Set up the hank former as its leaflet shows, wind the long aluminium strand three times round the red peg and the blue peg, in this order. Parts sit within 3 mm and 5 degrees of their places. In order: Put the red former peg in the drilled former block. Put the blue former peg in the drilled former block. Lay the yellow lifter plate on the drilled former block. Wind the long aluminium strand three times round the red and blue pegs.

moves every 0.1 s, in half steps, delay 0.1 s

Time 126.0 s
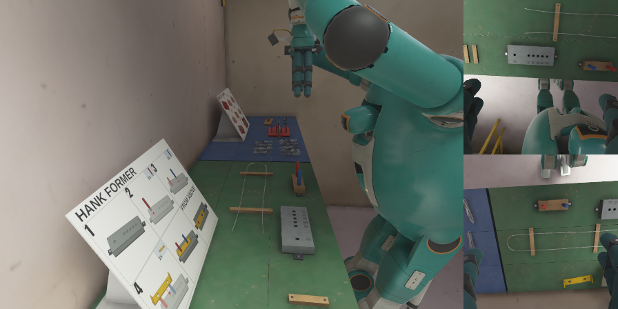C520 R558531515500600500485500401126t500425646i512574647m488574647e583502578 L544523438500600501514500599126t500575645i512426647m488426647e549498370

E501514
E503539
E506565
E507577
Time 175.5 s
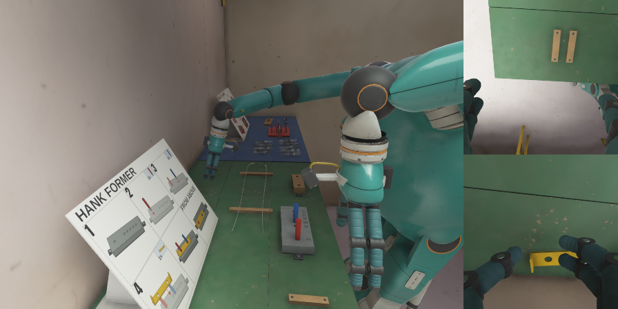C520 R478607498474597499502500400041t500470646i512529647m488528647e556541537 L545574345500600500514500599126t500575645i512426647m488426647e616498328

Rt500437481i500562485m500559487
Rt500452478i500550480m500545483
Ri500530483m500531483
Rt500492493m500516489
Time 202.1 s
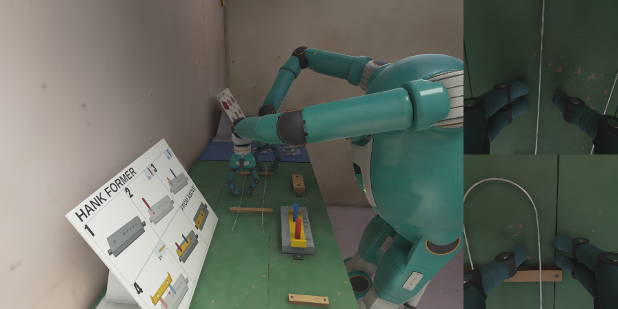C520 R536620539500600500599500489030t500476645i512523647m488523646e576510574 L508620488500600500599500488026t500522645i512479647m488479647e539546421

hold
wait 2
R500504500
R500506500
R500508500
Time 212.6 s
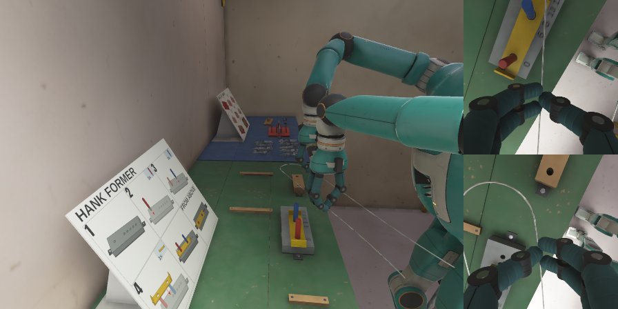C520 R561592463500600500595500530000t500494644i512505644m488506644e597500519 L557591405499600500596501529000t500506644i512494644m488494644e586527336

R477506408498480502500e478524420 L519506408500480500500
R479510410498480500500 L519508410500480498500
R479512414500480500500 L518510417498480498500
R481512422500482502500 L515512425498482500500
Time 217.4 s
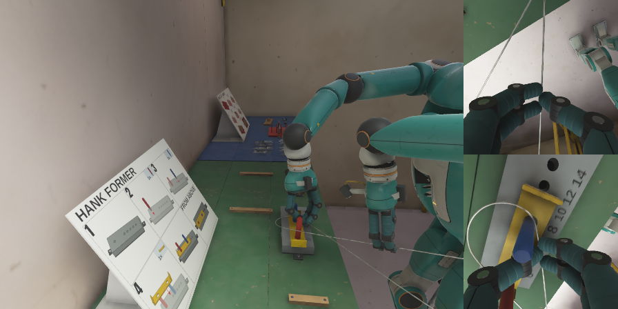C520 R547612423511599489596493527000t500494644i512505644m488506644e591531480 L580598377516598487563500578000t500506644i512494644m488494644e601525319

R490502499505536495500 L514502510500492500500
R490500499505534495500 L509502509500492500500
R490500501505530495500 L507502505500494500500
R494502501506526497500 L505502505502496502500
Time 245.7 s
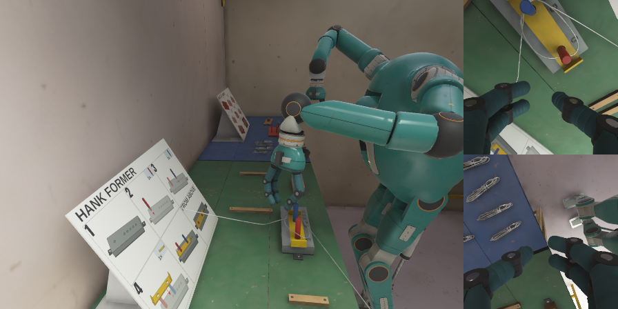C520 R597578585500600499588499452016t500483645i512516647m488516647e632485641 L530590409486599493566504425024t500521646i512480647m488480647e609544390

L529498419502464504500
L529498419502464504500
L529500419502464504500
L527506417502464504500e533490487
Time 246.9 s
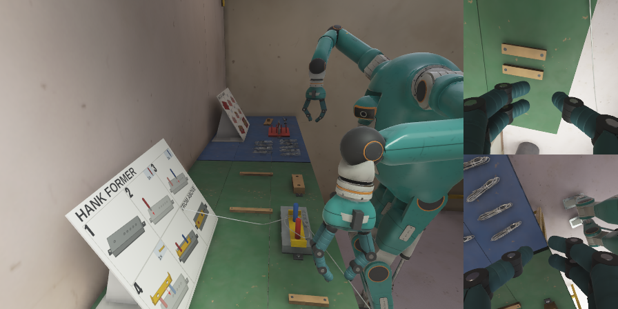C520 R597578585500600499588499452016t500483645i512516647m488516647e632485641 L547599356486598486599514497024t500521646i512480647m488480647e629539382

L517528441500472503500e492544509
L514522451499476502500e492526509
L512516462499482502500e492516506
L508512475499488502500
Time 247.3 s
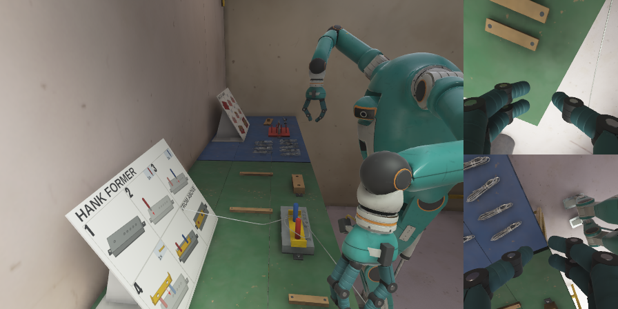C520 R597578585500600499588500452016t500483645i512516647m488516647e632485641 L551605343487598484597516518024t500521646i512480647m488480647e627548383

L503506487
L501500496500498500500
hold
hold
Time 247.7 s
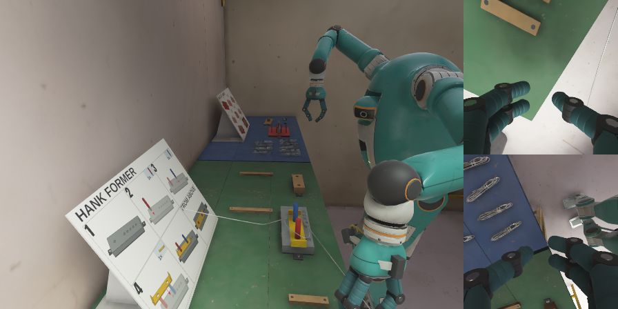C520 R597578585500600499588499452016t500483645i512516647m488516647e632485641 L552607339487598483596517524024t500521646i512480647m488480647e626549384

L515512508e519532503
L535526512e537558506
L553538515e554570508
L561538519e562568512
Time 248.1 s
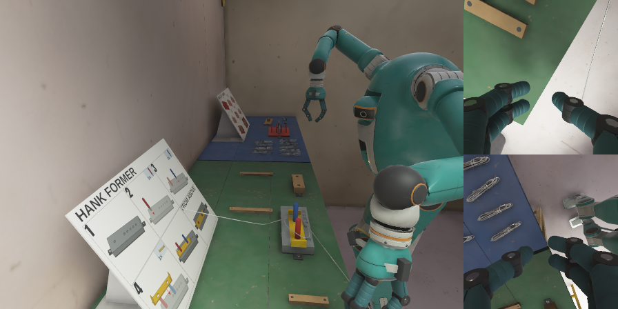C520 R596578585500600499588500452016t500483645i512516647m488516647e632485641 L557610341487598483596517524024t500521646i512480647m488480647e630556384

L562542517e562560514
L551530515e552544514
L542528513e540532512
L529522509e529522509
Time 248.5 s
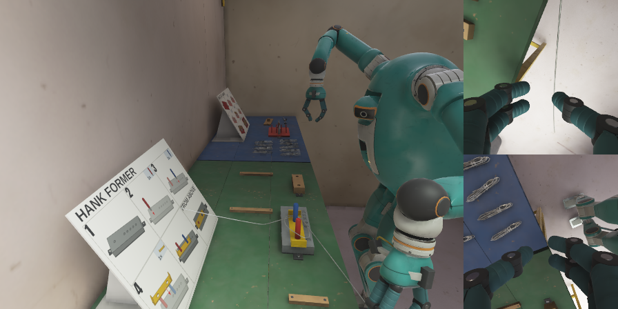C520 R597578585500600499588499452016t500483645i512516647m488516647e632485641 L570618345487598483596517524024t500521646i512480647m488480647e643568387

L514512505
hold
hold
L498514499504500501500t500499500i500501500m500501500
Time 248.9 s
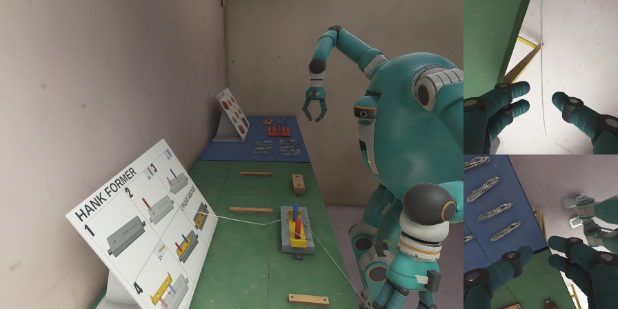C520 R597578585500600499588499452016t500483645i512516647m488516647e632485641 L573620345487598483596517524024t500521646i512480647m488480647e647571388

L500528497507500501500t500492497i500506498m500505498
L500536494509500502500t500496500i500503500m500503500
L498534493507500504500t500494498i500505499m500505499
L500526494506500502500t500487495i500510497m500511497
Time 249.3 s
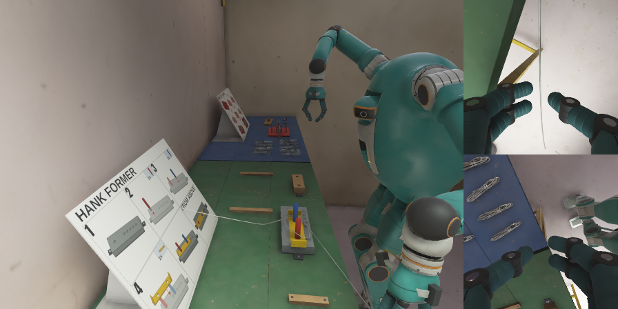C520 R597578585500600499588499452016t500483645i512516647m488516647e632485641 L572627344485598489595517525016t500516645i512484646m488484646e645573390

L500518497504500501500t500499500i500501500m500501500
Lt500492497i500506498m500506498
Lt500507503i500496502m500496502
L500500500t500505503m500497502
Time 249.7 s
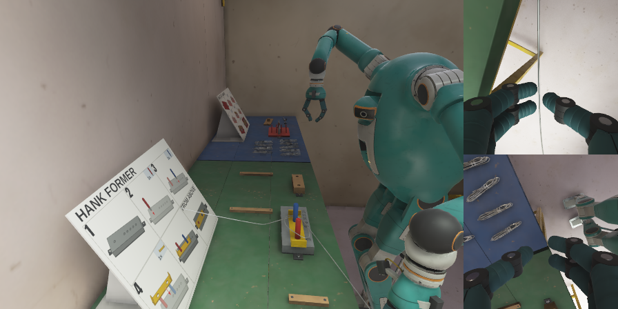C520 R597578585500600499588499452016t500483645i512516647m488516647e632485641 L572629344485598491595517525004t500510642i512489645m488489644e644573390

Lt500507503
Lt500496502i500505501m500505501
hold
hold
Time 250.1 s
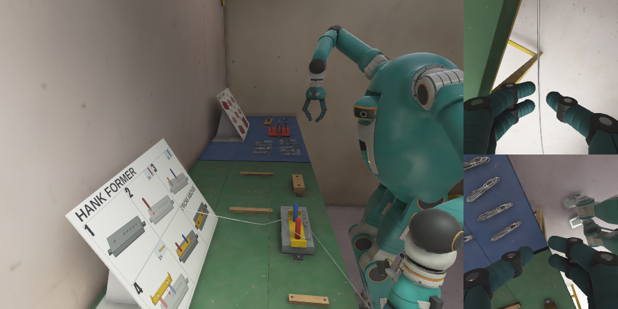C520 R597578585500600499588499452016t500483645i512516647m488516647e632485641 L572630344485598491595517525008t500513646i512487647m488488647e644573390

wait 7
Lt500496498i500504498m500504498
hold
Lt500497498
hold
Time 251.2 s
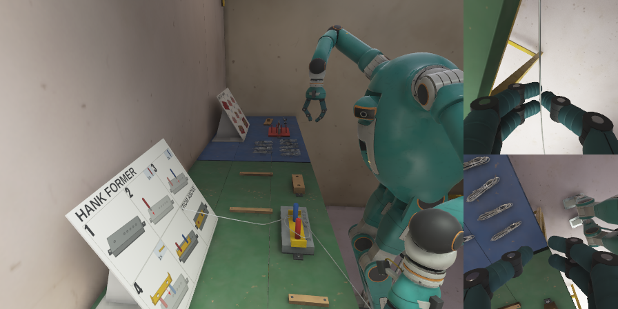C520 R597578585500600499588499452016t500483645i512516647m488516647e632485641 L572630344485598491595517525000t500506644i512495645m488495645e644573390

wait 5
Lt500511502i500491502m500489502
Lt500512502m500488502
Lt500510501
Lt500503500m500497500
Lt500499500i500498500
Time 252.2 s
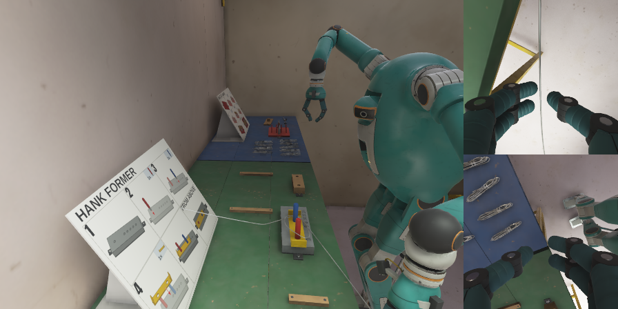C520 R597578585500600499588499452016t500483645i512516647m488516647e632485641 L572630344485598491595517525014t500517646i512487647m488485647e644573390

hold
L500498500504500501500m500501500
L501496498511500502500
L501494498516500503500
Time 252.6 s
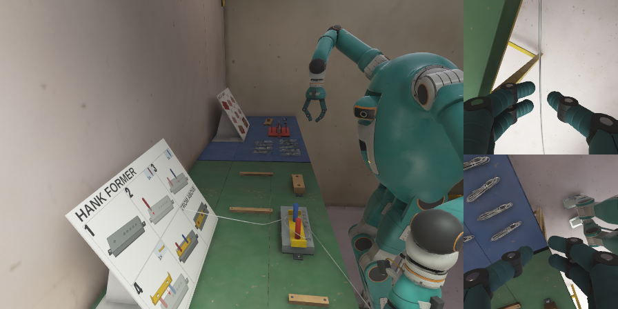C520 R597578585500600499588499452016t500483645i512516647m488516647e632485641 L572629344484598493595517526014t500516646i512486647m488485647e644573390

L501492498514500505500
L500492500512500505500
hold
hold
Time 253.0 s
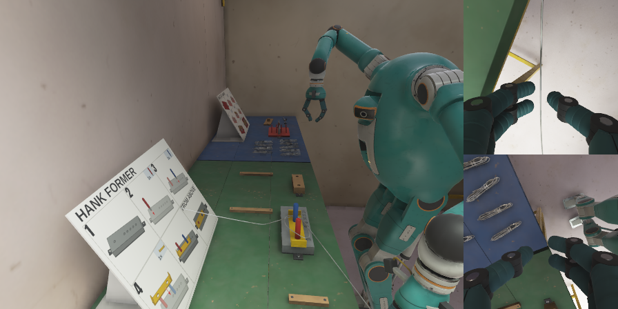C520 R597578585500600499588499452016t500483645i512516647m488516647e632485641 L572628344481598503595518527013t500516646i512486647m488485647e642572389

hold
Lt500488497i500512496m500512496
hold
hold
hold
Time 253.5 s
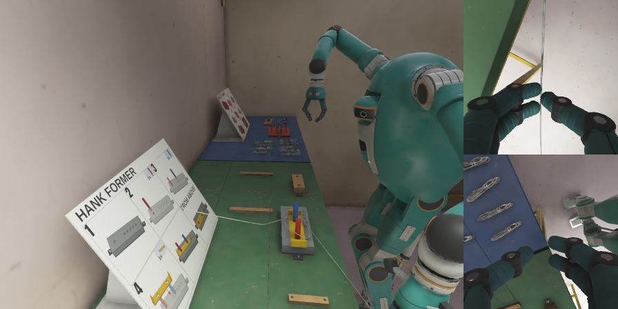C520 R597578585500600499588499452016t500483645i512516647m488516647e632485641 L572628344481598503595518527000t500507644i512494644m488494644e642572389

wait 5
L489486498499508502500
L474468496496516502500
L453448496486520498500
L438436498474522496500
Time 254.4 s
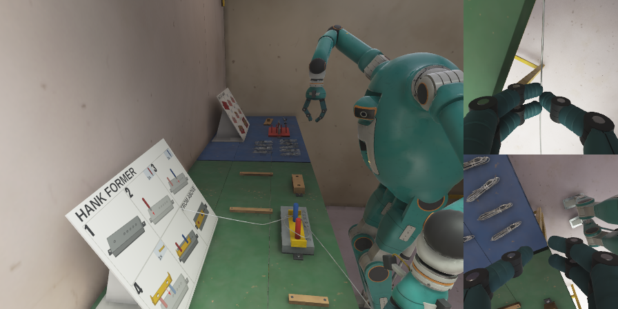C520 R597578585500600499588499452016t500483645i512516647m488516647e632485641 L570625344480598502596519521000t500507644i512494644m488494644e640570388

L432434502469522496500
L431438503469520499500
L425442501473520500500
L416448498476520500500
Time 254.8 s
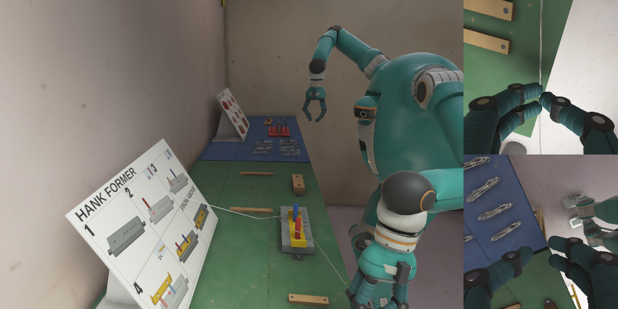C520 R597578585500600499588499452016t500483645i512516647m488516647e632485641 L555611343482597484598519502000t500507644i512494644m488495644e632563387

L409452503477520501500
L407456509480522501500e428480522
L408462517485528502500e428482527
L407470524487534502500e434480530
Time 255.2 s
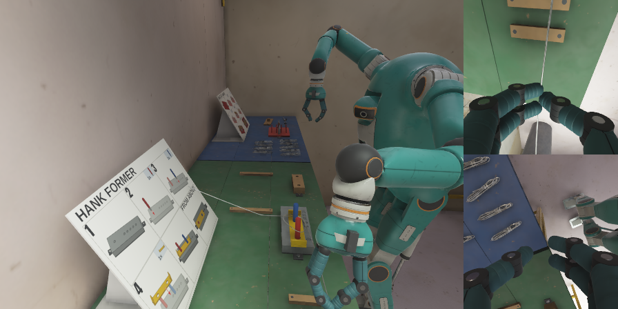C520 R597578585500600499588499452016t500483645i512516647m488516647e632485641 L536600343478593471597518483000t500507644i512495644m488494644e617557389

L411474531490536502500e438480531
L419484538493536502500
L421480542493538505500
L428480546492536506500
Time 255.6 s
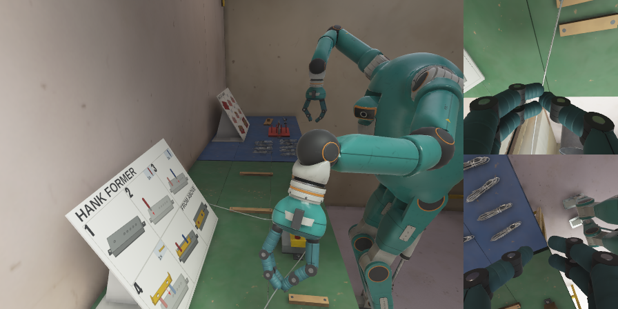C520 R597578585500600499588499452016t500483645i512516647m488516647e632485641 L516594350469591471589517457000t500507644i512495644m488494644e603553396

L435482550488534508500
L443482553485534511500
L446480559485534511500
L452480564485532511500
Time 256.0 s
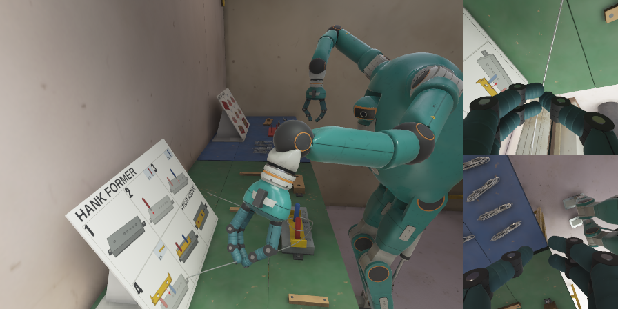C520 R597578585500600499588499452016t500483645i512516647m488516647e632485641 L501589361456586473573516433000t500507644i512495644m488494644e597552400

L456474571484532512500
L465470576485534511500
L478458582488534508500
L493446584491532508500e510506495
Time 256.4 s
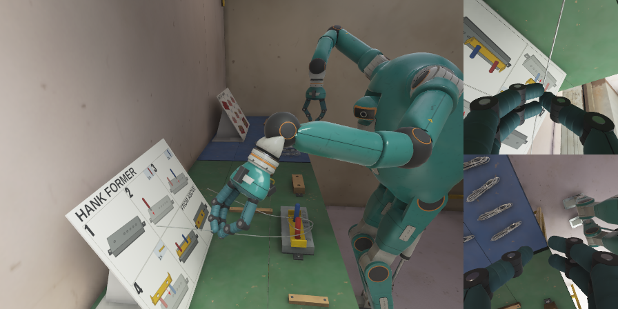C520 R597578585500600499588499452016t500483645i512516647m488516647e632485641 L491583376443579476553512416000t500507644i512496643m488494644e597555401

L505444585491532508500
L514452584491534508500
L512470577493536508500
L507484568496536505500
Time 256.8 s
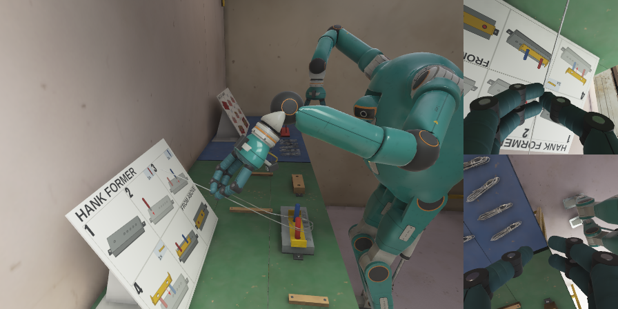C520 R597578585500600499588499452016t500483645i512516647m488516647e632485641 L492572395434573485530507405000t500507644i512496643m488494644e601556399

L504496559497538503500
L505500552499538504500
L509500548499538504500
L510500543499538504500
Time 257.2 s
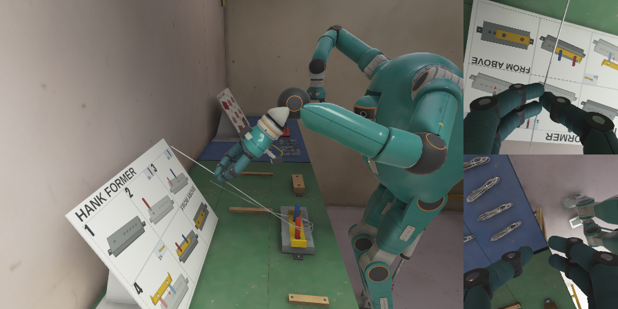C520 R597578585500600499588499452016t500483645i512516647m488516647e632485641 L493570409429570502502504400000t500507644i512496643m488494644e603557398

L511500542499538504500
L511502542499538502500
L511502542497536495500
L507506541493534486500
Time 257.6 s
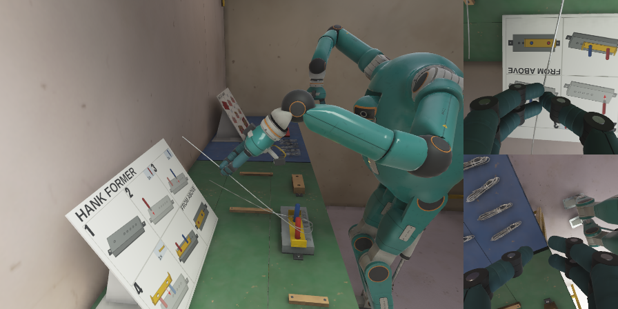C520 R597578585500600499588499452016t500483645i512516647m488516647e632485641 L495570419430569521473502404000t500507644i512496643m488494644e605558397

L501514541490532484500
L497520546489532482500
L497526546487532481500
L499530547488532484500
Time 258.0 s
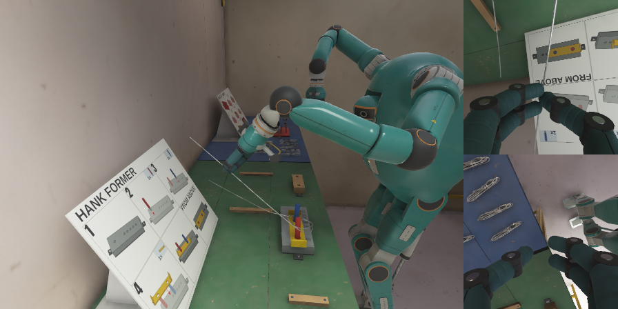C520 R597578585500600499588499452016t500483645i512516647m488516647e632485641 L496573429445577532450500413000t500507644i512495644m488495644e598555401

L500532548488532484500
L504532546486532485500
L510530546485532487500
L513532546485532487500
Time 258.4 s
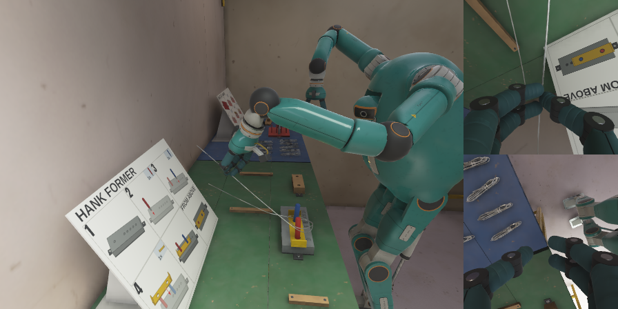C520 R597578585500600499588499452016t500483645i512516647m488516647e632485641 L497580439464586535430500428000t500507644i512495644m488495644e589552408

L516532543486534488500
L520534544485534490500
L522534541484532491500
L527534539485534492500
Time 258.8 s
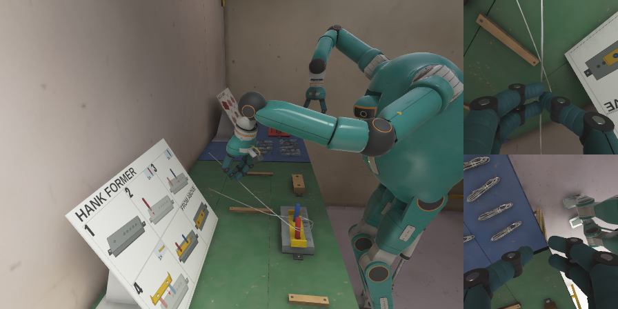C520 R597578585500600499588499452016t500483645i512516647m488516647e632485641 L501587449480593532414499448000t500507644i512495644m488495643e583552415

L531536538485534492500
L535536539483534493500e493518520
L539534537481532494500
L545534537483532495500
